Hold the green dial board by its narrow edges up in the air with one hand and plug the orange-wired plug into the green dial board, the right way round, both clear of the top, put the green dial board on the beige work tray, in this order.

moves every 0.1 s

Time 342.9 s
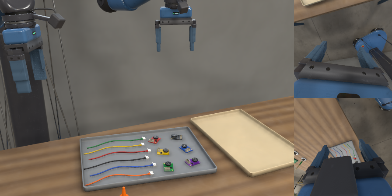C525 R435573420508599492503508600094e381543482 L524573496503600497400503503094e469540551

hold
B501500500
B504499500
R500500500 L500500500 B508497500
B512496500
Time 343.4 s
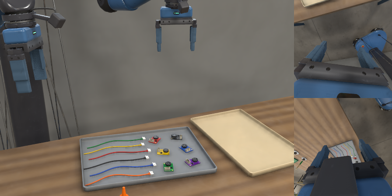C525 R436572419508599491503508600094e382543480 L525573495503600496400503503094e469540549

B515496500
B519495500
B522493500
B525492500
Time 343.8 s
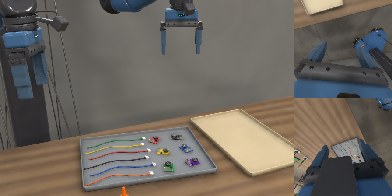C525 R439573412508599491503508600094e385543472 L528573488503600497400503503094e473540542

B527492500
B529491500
B531491500
B532490500
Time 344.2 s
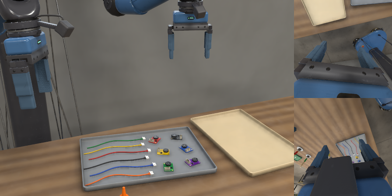C525 R444573399508599491503508600094e391543460 L534573475503600497400503503094e478540529

B533490500
B534490500
B534490500
B533490500
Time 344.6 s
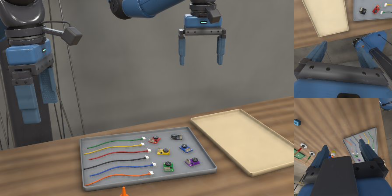C525 R451573385508599492503508600094e397543446 L540573460503600497400503503094e484540515

B532490500
B531491500
B529491500
B526492500
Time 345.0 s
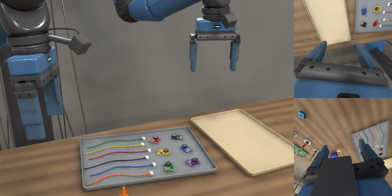C525 R457573371508599492503508600094e403543433 L546573447503600497400503503094e490540502

B523493500
B521494500
B518495500
B514496500
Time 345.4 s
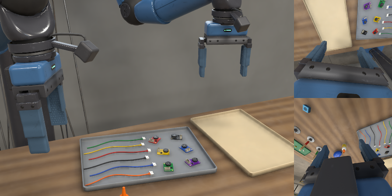C525 R460573363508599492503508600094e407543424 L549573439503600497400503503094e494540493

B510497500
B507498500
hold
hold
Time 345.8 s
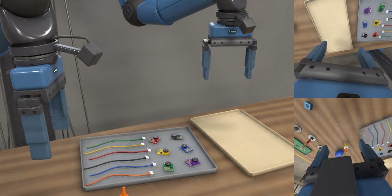C525 R462573359508599492503508600094e408543421 L551573435503600497400503503094e495540490

hold
hold
hold
hold
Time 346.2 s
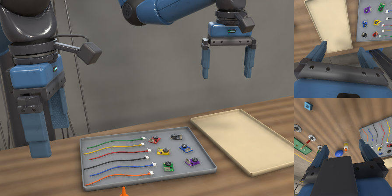C525 R462573360508599491503508600094e408543421 L551573436503600497400503503094e495540490

R505507501497497498460 L497502492497500498460
R510514503494494496460 L493504483494500495460
R516522506490490493460 L487507472490499492460
R521528508486486490500 L480511461487499490500
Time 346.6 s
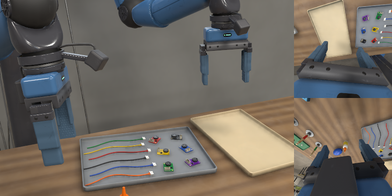C525 R466579361515598484495517598094e405545426 L548575428510599488401510502080e491542491

R522528512484484489500 L472518457488499493460
R520524513484484489460 L467524458490499497462
R515517511488488491460 L465530463496499501500
R510510508492492494466 L463535468502499505500
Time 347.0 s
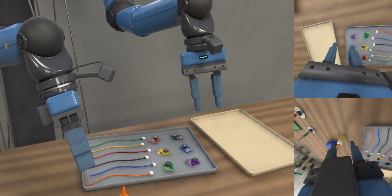C525 R475589366533589469479539590037e397550437 L535585411515596476401516499030e483544490

R505504504495496497500 L463537474507499507500
L464538480510499508500
R500500500 L467535486512499508500
L472530491511499507500
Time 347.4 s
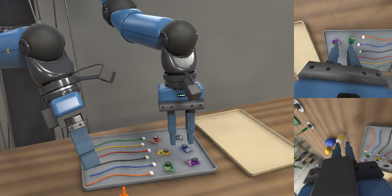C525 R476590367537587466477544587017e395551439 L521600402506599488400506498028e482539479

L480520495508500505500
L488511498506500503500
L494505499
L498501500
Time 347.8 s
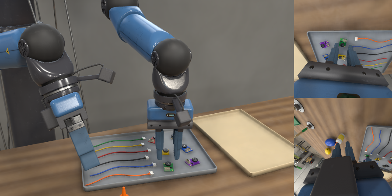C525 R476591367537587466477544587017e395551439 L513608400500600500400500498028e483535472

hold
hold
L501503500
L501507500
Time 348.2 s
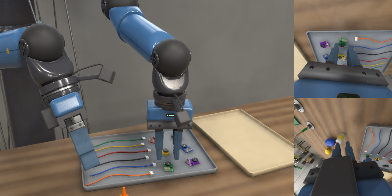C525 R476590367537587466477544587017e395551439 L513608400500600500400500498028e483535472

L501510500
L502512500
L501510500
L500508501
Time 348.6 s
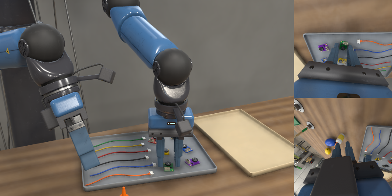C525 R476591367537587466477544587017e395551439 L514613400500600500400500498028e484533471

L500505500
L500503500
L500501500
L500501500500500500472
hold
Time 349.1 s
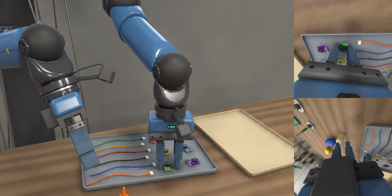C525 R476590367537587466477544587017e395551439 L514615400500600500400500498028e484533470

hold
hold
hold
hold
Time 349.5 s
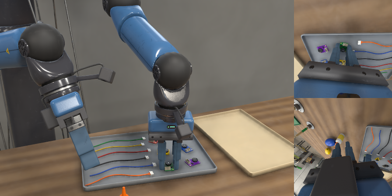C525 R476590367537587466477544587017e395551439 L514615400500600500400500498021e484533470

L500500501
L500496501
L500491500500501500500
L501485501499503502500
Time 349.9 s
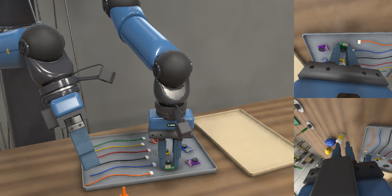C525 R476591367537587466477543587017e395551439 L514613400500600500400500499021e484533471

R501499501 L502483503497505504500
R507498503503500501500 L507484506492512507500
R514496507505500504500 L511487508487519510500
R524495514509500507500 L514489510482524510500
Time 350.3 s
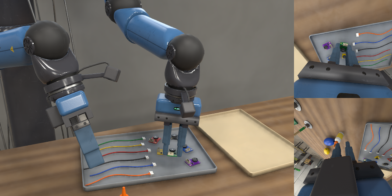C525 R478590367536588469476541588017e399550437 L516607401492599492401493513021e486538478

R532498521512500510500 L517488510477525508500
R534506525513500512500 L518485511474525505500
R531515529513500513500 L518482511472524502500
R525524529511501512500 L518480512471523497500
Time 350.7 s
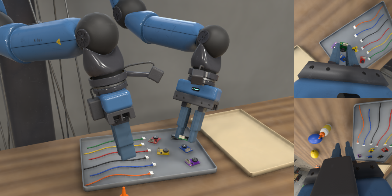C525 R493593378518597488471517594017e415543430 L524600407472588461416498555021e489543491

R519530527509501511500 L518479513470521493500
R513531525507500509500 L518478514470518490500
R510529521505500508500 L518477514472514488500
R506522515503500506500 L514482511478510489500
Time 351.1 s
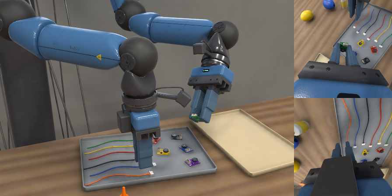C525 R500606389503600498470502595017e428535427 L532590413469568434436536568021e489546502

R503512509502500503500 L509488507486506492500
R500506505 L504494503493503496500
L501498501
hold
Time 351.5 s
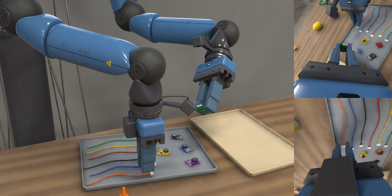C525 R500610392500600500470500596017e431533427 L535587415469561427443550566021e488547504

hold
R500503500500501500500
R500506500500502500500
R500508499500502500500
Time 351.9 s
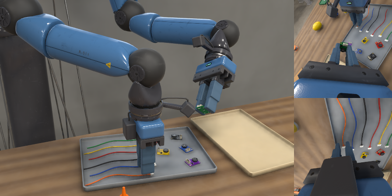C525 R500611392500600500472500596017e431533427 L535587415469561427443550566021e488547504

R499509499
R499507500
R499504500
hold
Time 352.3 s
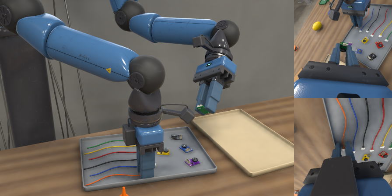C525 R500614392500600500473500596017e432532426 L535587414469561427443550566021e488547504

R500500500500500500483
hold
hold
hold
hold
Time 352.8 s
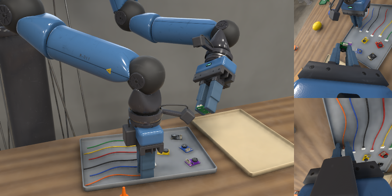C525 R500614392500600500473500596015e432532426 L535587415469561427443550566021e488547504

hold
R500499501
R500496501
R500491500
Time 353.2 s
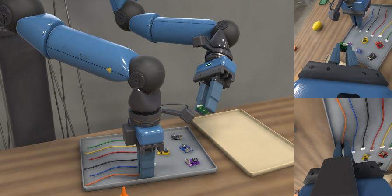C525 R500614392500600500473500596011e432532427 L535587415469561427443550566021e488547504

R500480500500499500500
R500471500500495499500
R501470500501484496500
R500475500502473493500
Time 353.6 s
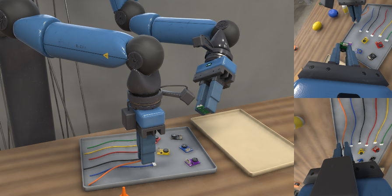C525 R501603392503600501462500592011e428535428 L535587415469561427443550566021e488547504

R501480499501464490500
R501484499500458488500
R500484499498456487500
R499483500495456486500
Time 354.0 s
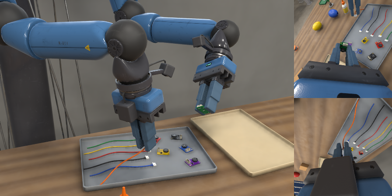C525 R501596391516598506422509561011e422539428 L535587415469561427443550566021e488547504

R498481501493456485500
R498480502491456485500
R497479502488457484500
R496478503486457484500
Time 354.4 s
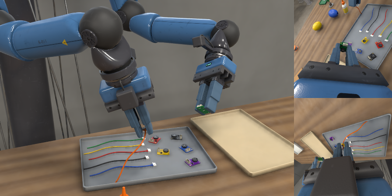C525 R500587392533594511406533498011e414543430 L535587415469561427443550566021e488547504

R494476504484457484500
R493475504482458483500
R493474505481459482500
R492473506479459482500
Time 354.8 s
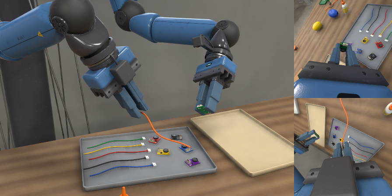C525 R497575394551585514445544429011e407547433 L535587415469561427443550566021e488547504

R491473506476461482500
R490472507474462482500 L498499499
R489471509472463482500 L491497494501501500500
R488471510471464482500 L481494488503502500500
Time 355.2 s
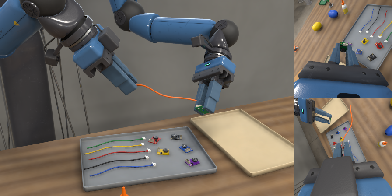C525 R493564396562577516498521402011e400549436 L534587414469561427443550566021e488547504

R487471511470465481500 L468488482504502499500
R486471511469466482500 L459482480504502499500
R489476512471471484500 L457475482
R495483511476477486500 L458470487501501500500
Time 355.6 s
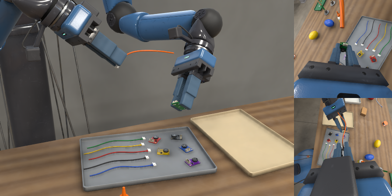C525 R487551402574565518550465420011e394551440 L517579405468566432446547570021e481549503

R506496509485486491500 L460469490
R514507507493494496500 L463470491
R514510505 L468475492
R510508503 L475480493
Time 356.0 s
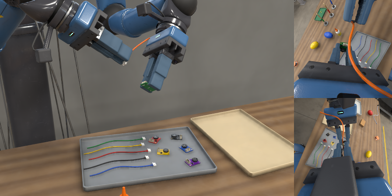C525 R491551405577561519556450434011e393552441 L501566402468566432446546571021e476550504

R505504501500500500500 L483487496
R501501500 L491492498
L496496499
hold
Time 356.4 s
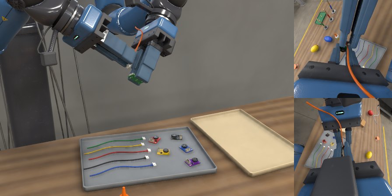C525 R493553405577561519556450434011e393551441 L496562400467566432446546571021e475550504

hold
R502502501
R504504502
R505505502500499499500
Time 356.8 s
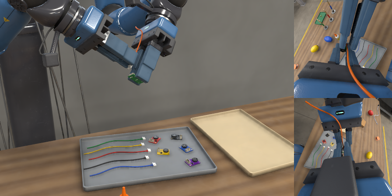C525 R494553406577561519556450434011e393551442 L496562400467566432446546571021e475550504

R505506502
R503504501
R501502499
hold
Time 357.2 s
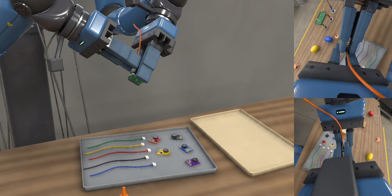C525 R495555406577560520556450434011e394551442 L496562400467566432446546571021e475550504

hold
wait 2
R499501500500499499500
R499502499500499498500
R499503498
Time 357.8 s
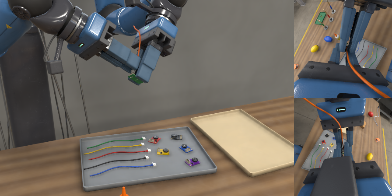C525 R495556405578560520556449435011e393552442 L496562400467566432446546571021e475550504

R499503497
R499504496
R499504496
R499505496
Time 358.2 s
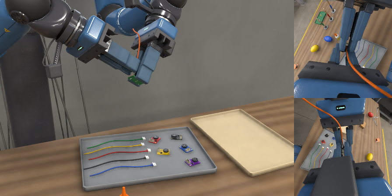C525 R495557405578558521556449435011e393552442 L496563400468566432446546571021e474550503

R499505495
L500497502
R499504496
hold
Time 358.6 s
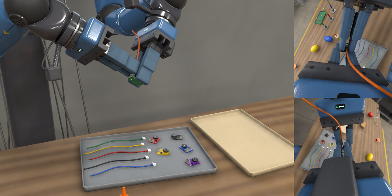C525 R494557404578558522556449435011e393552441 L496563400468566432446546570021e474550503

hold
R500501499
R500500500
R500499501
R500499501499500500511
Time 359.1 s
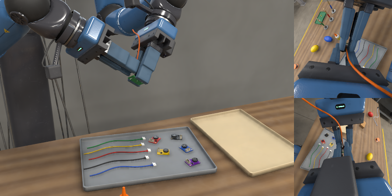C525 R494557404578559521556449435011e393552442 L496563400468566432446546571021e474550504

R500499501
hold
hold
hold
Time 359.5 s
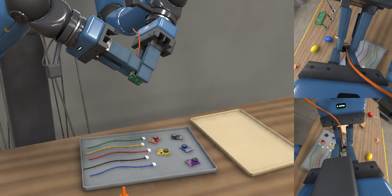C525 R494557405578559520556448435022e393552442 L496562400467566432446546571021e475550504

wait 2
R498498500
R496496499501501501500
R494496498507505502500
R494497497514510503500
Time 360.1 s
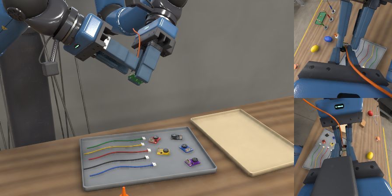C525 R493556404578559520554452431022e393552442 L496562400467566432446546571021e475550504

R496499497524518506500
R498501497533525509500
R499502497537529510500
R499503497537529510500
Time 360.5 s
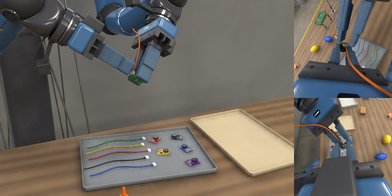C525 R492556403578559520533488406022e392552442 L496562400467566432446546571021e475550504

R498503497537529510500
R498502497537529510500
R499502498535527510500
R501503499530523508500
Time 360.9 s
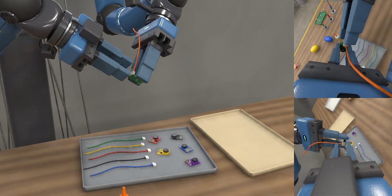C525 R491557401578560519489543411022e392552442 L496562400467566432446546571021e475550504

R503503499519515505500
R504504501509507502500
R504503501
R503503501
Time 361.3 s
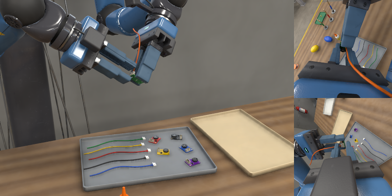C525 R493559401578560519470563428022e392552442 L496562400467566432446546571021e475550504

hold
R500500500500500500478
hold
hold
hold
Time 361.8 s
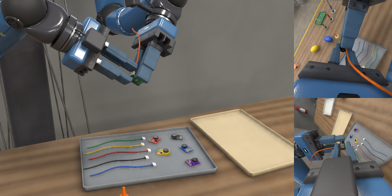C525 R493559401578560519470563428022e392552442 L496562400467566432446546571021e475550504

hold
hold
hold
hold
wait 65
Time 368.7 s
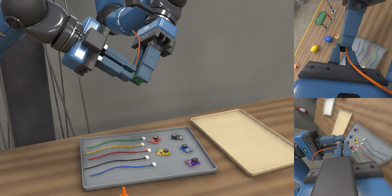C525 R493559401578560519469563428009e392552442 L496562400468566432446546571021e475550504

hold
R500500501500499500515
hold
hold
R500499500499500500500
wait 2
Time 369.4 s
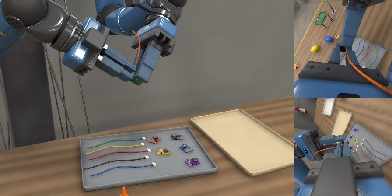C525 R493559401578560519470562428015e392552442 L496562400467566432446546571021e474550504

hold
hold
R499499500
R496497499
R492495498
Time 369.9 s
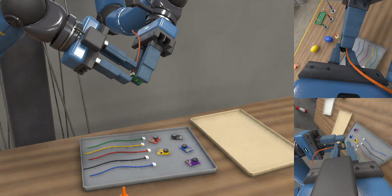C525 R492559401578560519470562428024e392552442 L496562400467566432446546571021e475550504

R487492497500500501500
R484493495498501502526 L502501500501499500500
R483501491494504505500 L511506499503498499500
R483510487490506509500 L523513498506496498500
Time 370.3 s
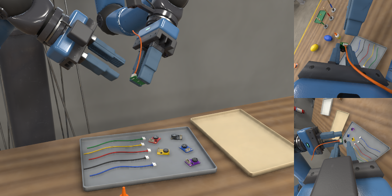C525 R487556399577562516467559427024e390552443 L497563400468567433446545571021e475550503

R483517484487507512500 L539523498510492497500
R482520482485508513500 L550529500514490496500
R479517480484509513500 L556532505516489496500
R477514480484509514500 L557533510517489495500
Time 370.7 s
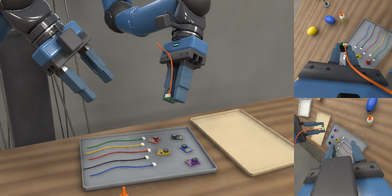C525 R477565391563577490448533421050e387553446 L518575400480580444438534571021e483546495

R476509480484509513500 L555533516518490495500
R477505482485508511500 L553532521518491495500
R482502487488506508500 L552532526518491495500
R489500492493504505500 L550532531519491495500
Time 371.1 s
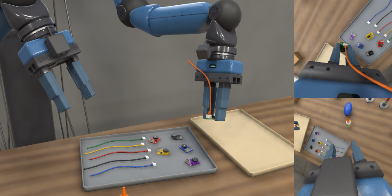C525 R468567383547582467435506424050e385553449 L542590409492594465430520569021e493540488

R495500496497502503500 L547532535519492496500
R499500499 L544530538519494497500
L538528539518495497500
L529526534514496497500
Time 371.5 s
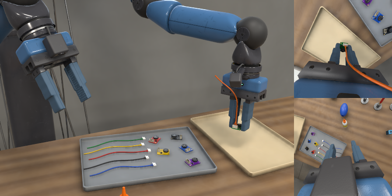C525 R467567382544582464434503425050e385553449 L561604424499600492424504565021e504532483

L517524523509498498500
L508521512505499499500
L503516504
L501511501
